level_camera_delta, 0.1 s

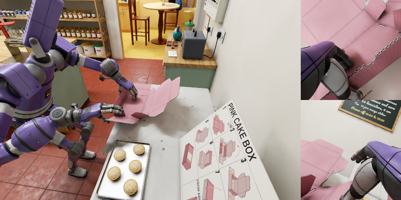R -172 497 497, 77 61 18, 62 -78 -4, 96, tips 16 -16 122, 21 104 125, 4 106 125, -12 107 122. L -143 578 735, 4 100 -1, -94 4 32, 62, tips 15 -7 124, 20 -86 125, 4 -84 124, -12 -77 122. Base. Camera 593, 0 63 78, 100 0 0

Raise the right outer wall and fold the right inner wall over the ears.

R512477518526486514499t499504501i500502500m500500500 L498513502502500505485t500499500i500504500m500502501r500500500 B500500500
